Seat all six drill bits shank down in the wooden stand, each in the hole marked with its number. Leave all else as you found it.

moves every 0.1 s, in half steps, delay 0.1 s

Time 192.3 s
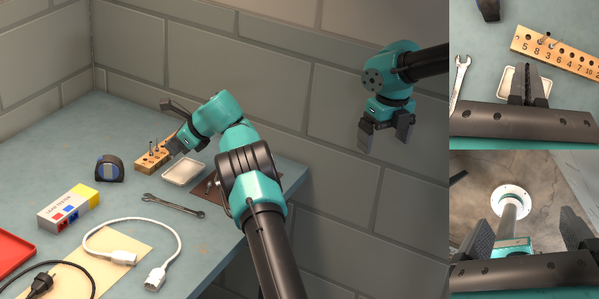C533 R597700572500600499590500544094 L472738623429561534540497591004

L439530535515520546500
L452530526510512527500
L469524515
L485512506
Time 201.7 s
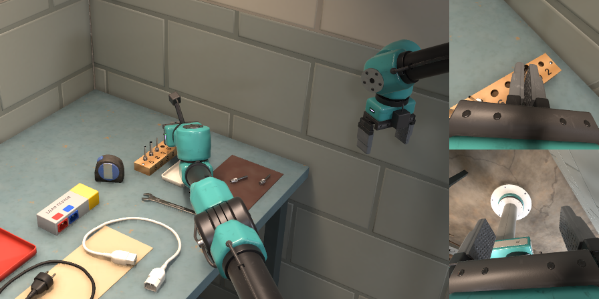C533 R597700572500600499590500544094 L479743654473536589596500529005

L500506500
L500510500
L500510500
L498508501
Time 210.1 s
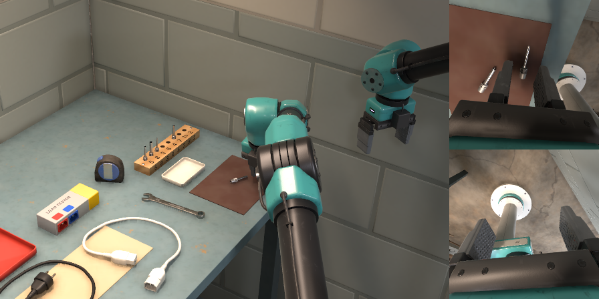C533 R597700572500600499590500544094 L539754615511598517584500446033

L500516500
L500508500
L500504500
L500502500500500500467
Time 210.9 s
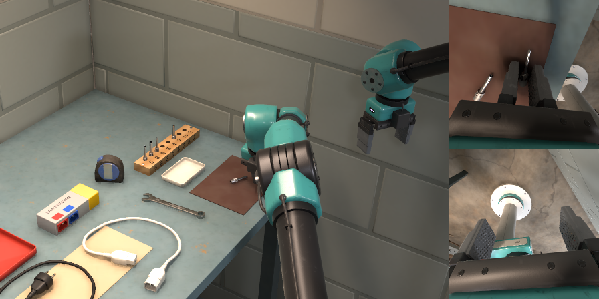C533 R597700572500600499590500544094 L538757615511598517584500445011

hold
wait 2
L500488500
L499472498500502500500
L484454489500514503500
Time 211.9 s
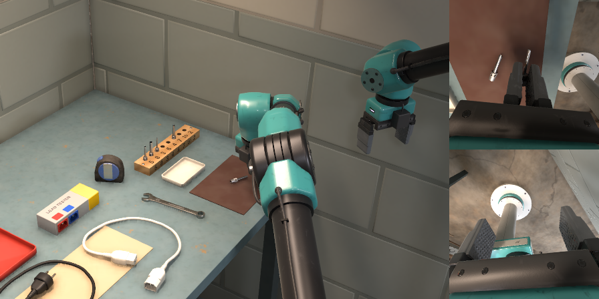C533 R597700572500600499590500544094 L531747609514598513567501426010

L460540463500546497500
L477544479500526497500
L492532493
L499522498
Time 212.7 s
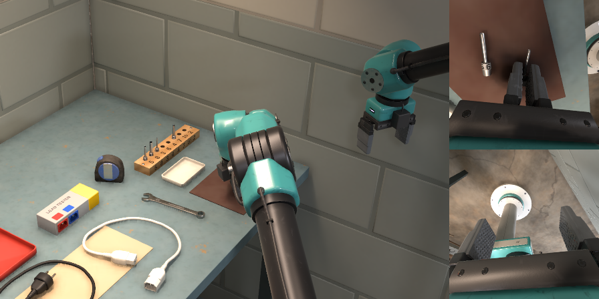C533 R597700572500600499590500544094 L524757603519598509545500410010

L500502500
L500502500500500500514
hold
hold
hold
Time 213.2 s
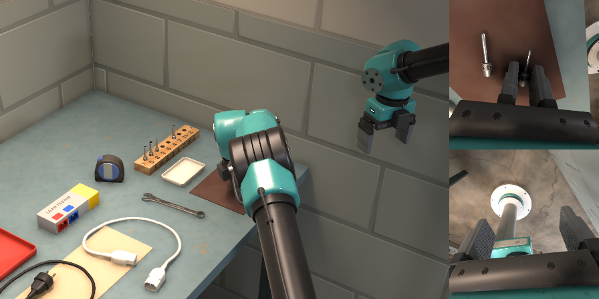C533 R597700572500600499590500544094 L524757603519598509545500410023

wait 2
L500484500
L503468500498500504500
L514452509488502524500
L528452517477502542503
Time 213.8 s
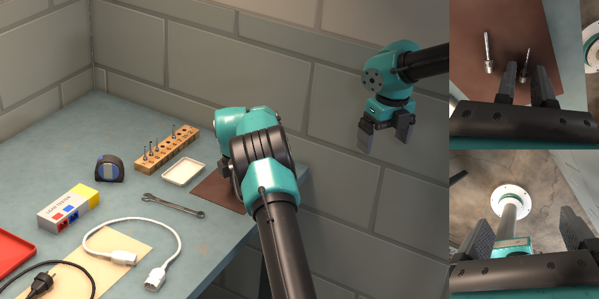C533 R597700572500600499590500544094 L525753603516598508544500410024

L532468516475502551500
L521490512477500552500
L517500510478500551500
L514504505484500542500
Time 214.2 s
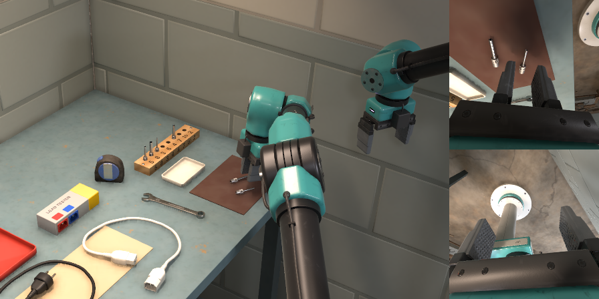C533 R597700572500600499590500544094 L531747606475596488543500410027

L508504501490500530500
L503502500495500516500
hold
hold
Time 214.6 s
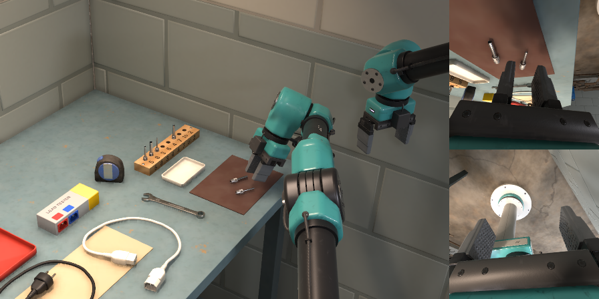C533 R597700572500600499590500544094 L532747606462591484543502410027

hold
L495514496498498501500
L488528494
L485534494497498500500
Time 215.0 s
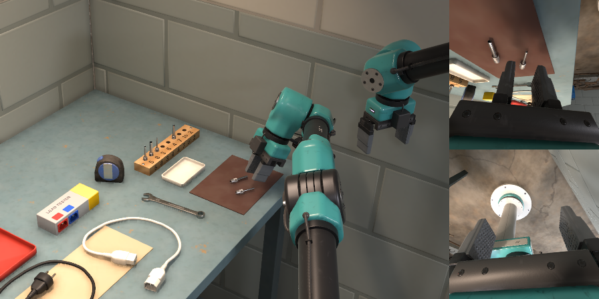C533 R597700572500600499590500544094 L531749606462591483544501410027

L488530494
L491526494
L492516496
L496510498
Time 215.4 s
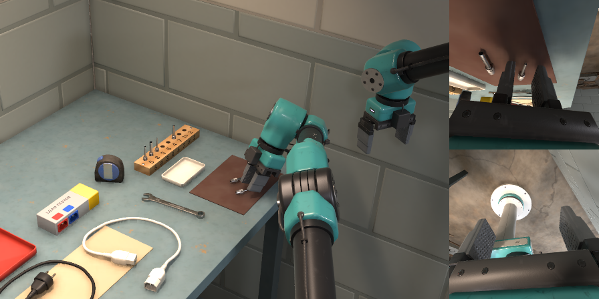C533 R597700572500600499590500544094 L529755605462591481545500411027

L497506500
L498502501500500500473
L500502500
hold
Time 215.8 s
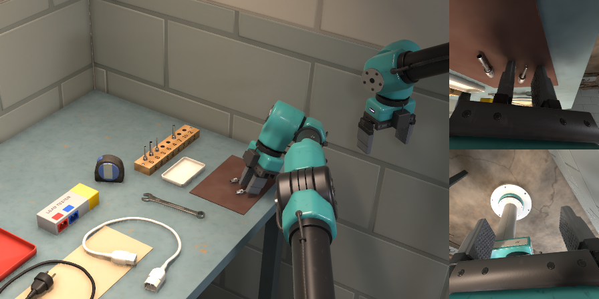C533 R597700572500600499590500544094 L528756605462591482545500411017

hold
hold
hold
hold
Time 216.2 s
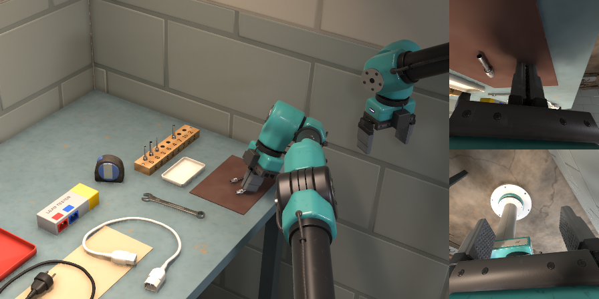C533 R597700572500600499590500544094 L528756605462591482545500411002

hold
L500486500
L497470500497506502500
L485456504487526510500
L473454507476548515500
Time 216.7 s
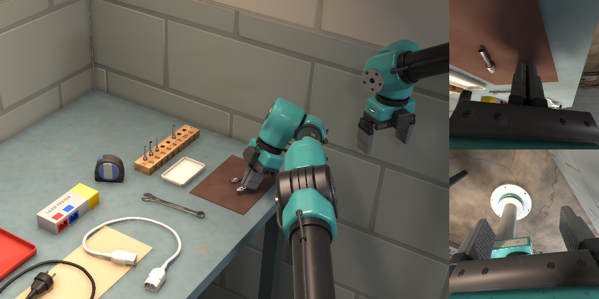C533 R597700572500600499590500544094 L528752605460590481541499409002

L467462509468564521500
L461472511461570524500
L459478515456570525500
L458482521455568526500
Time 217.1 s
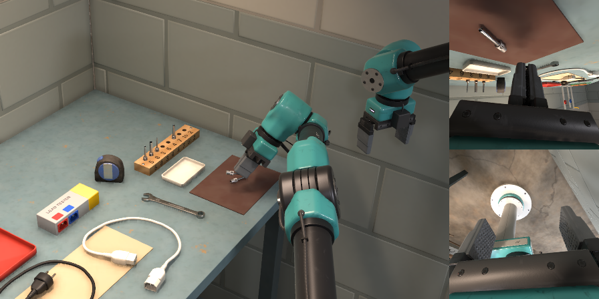C533 R597700572500600499590500544094 L520744607439577484496477403002

L459480525453566527500
L459482528450566527500
L458484531449564525500
L456486535447564527500
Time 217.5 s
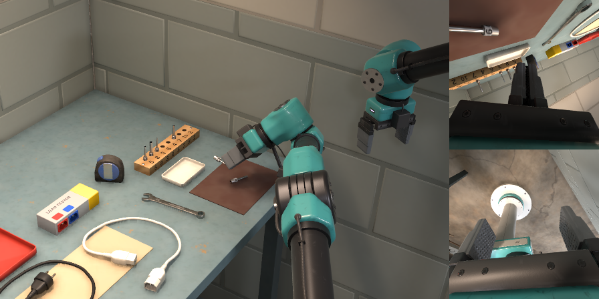C533 R597700572500600499590500544094 L511740612419559495461440430002

L457488537447562527500
L459488538446562528500
L460490540444560529500
L461492541444558529500
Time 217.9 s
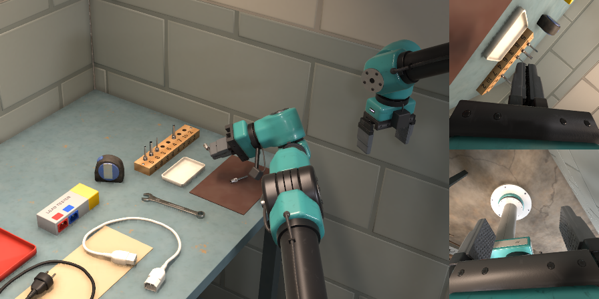C533 R597700572500600499590500544094 L502737620411543513455413481002

L461492541444560529500
L461494541445560531500
L463494540445560531500
L464500542445560531500
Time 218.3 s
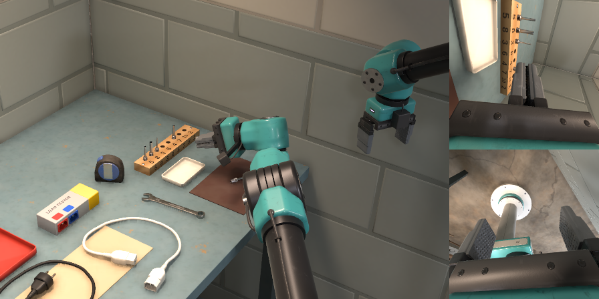C533 R597700572500600499590500544094 L493736630414533540485410541002

L464498539447560532500
L467502537447560532500
L468502534449560533500
L468504531451562534500
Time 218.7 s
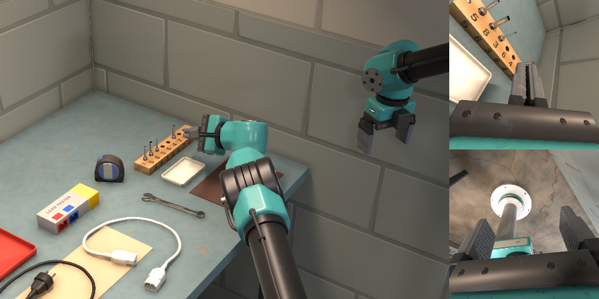C533 R597700572500600499590500544094 L487736637427533559524432569002

L470506527452562536500
L471508524455562536500
L474510522460562537500
L477512519463564537500
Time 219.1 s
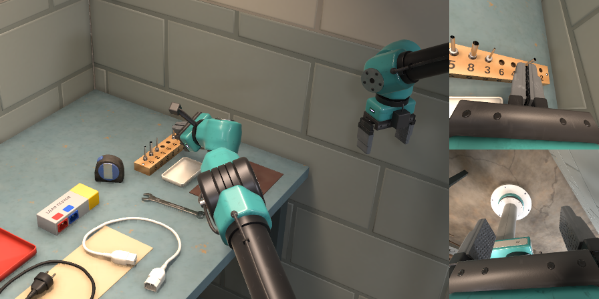C533 R597700572500600499590500544094 L480737643448540575570470565002

L480514520475550531500
L482514523487538522500
L483516525493528518500
L489514523498516511500
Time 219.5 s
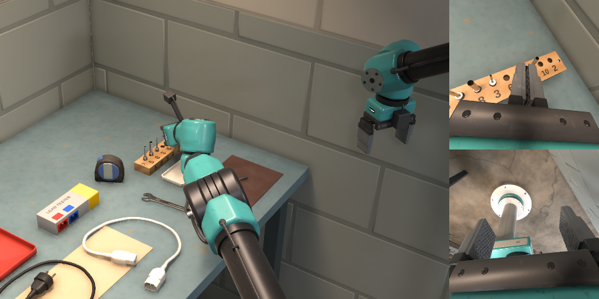C533 R597700572500600499590500544094 L476740648467544583592497539002

L493514518504506505500
L497508510
hold
hold
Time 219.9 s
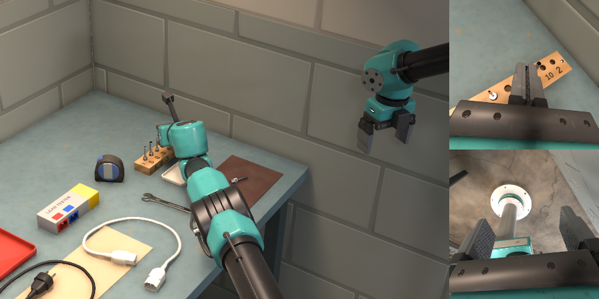C533 R597700572500600499590500544094 L475743651469542585594500534002

hold
L500504500
L500506500
L500508500
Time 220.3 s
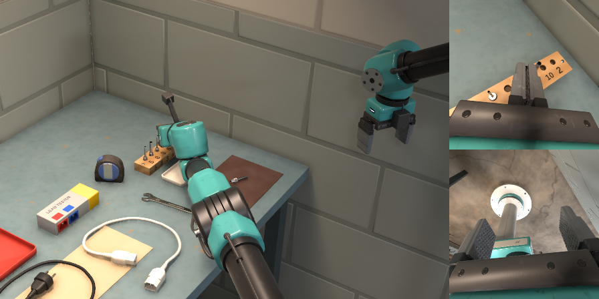C533 R597700572500600499590500544094 L475744651469542585594500534002

L500508500
L500508500
hold
hold
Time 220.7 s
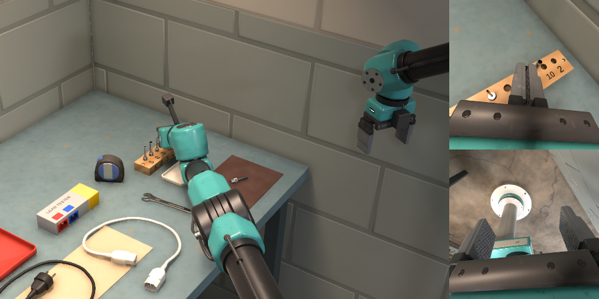C533 R597700572500600499590500544094 L475745651469542585594500534002

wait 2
L500504500
L500508500
L500510500
L500506500
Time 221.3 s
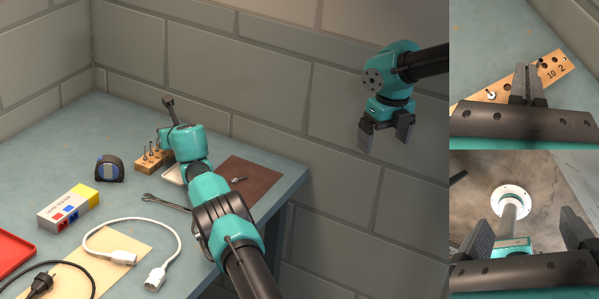C533 R597700572500600499590500544094 L475746651469542585594500534002

hold
hold
L500500500500500500510
hold
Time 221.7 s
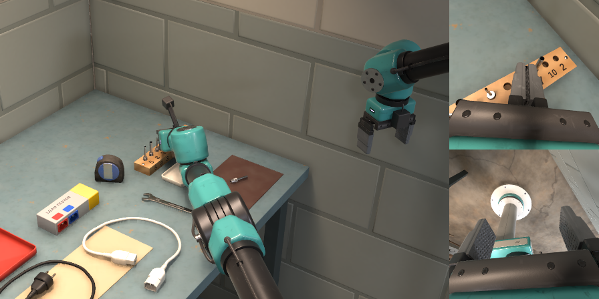C533 R597700572500600499590500544094 L475747651469542585594500534003

hold
hold
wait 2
R489508508500492503460 L501496494497498500500
R475516516499482506460 L505492484496496498500
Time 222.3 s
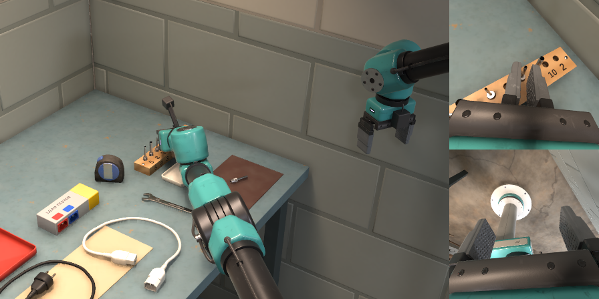C533 R597700573500600499590500544093 L475747651469543585594500534012

R457528527499472508460 L511484467494488492500
R445536536500464510460 L517480450495482486500
R434546542498456511460 L523474438498470477500
R423552547499448516466 L521476424502450466500
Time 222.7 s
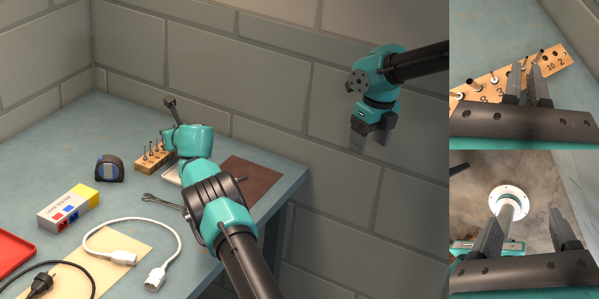C533 R585708580493600497573507567053 L478742641461548579587492548012

R415558553500444517500 L521476414505434459533
R413558557502444516500 L518478407506430458500
R410560557503442518500 L514480402509428458500
R411560554504442519500 L510482400510428460500
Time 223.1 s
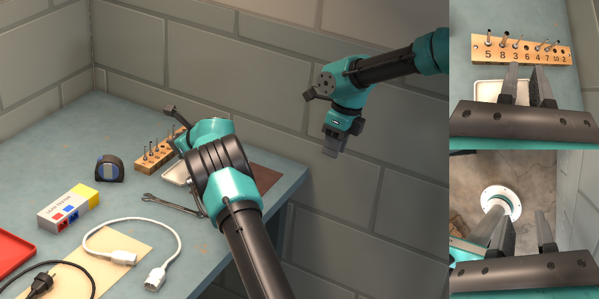C533 R569719590484598492543514589028 L482738624445557561555469578028

R411562554504442519500 L508484397510428460500
R411562554504442519500 L508484397511430462500
R411562554506442521500 L505486396511428462500
R412560553508442521500 L506486398511428462500
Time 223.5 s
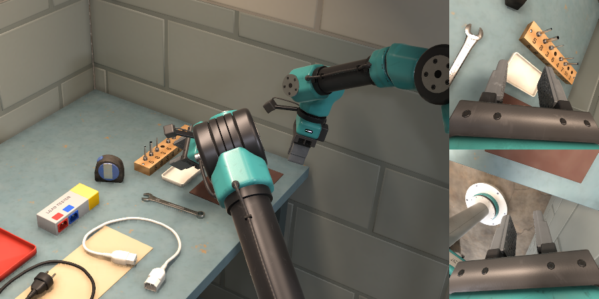C533 R549733602474596485498515599028 L483734602438570537498452588045

R414560552508442521500 L507486395513428463500
R419558548508446521500 L507486395513428463500
R433550540510456520500 L508488397513430463500
R453536527508470514500 L508488397513430463500
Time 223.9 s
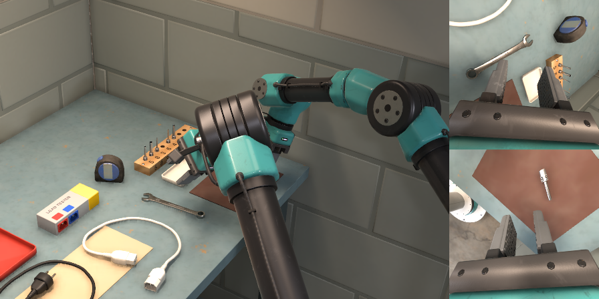C533 R531746613467592478456506590028 L485731580446583514443452566045

R474518515506482508500 L508486397513428463500
R489508506504492505500 L506486398511428464500
L508486400513426463500
L509486401511426462500
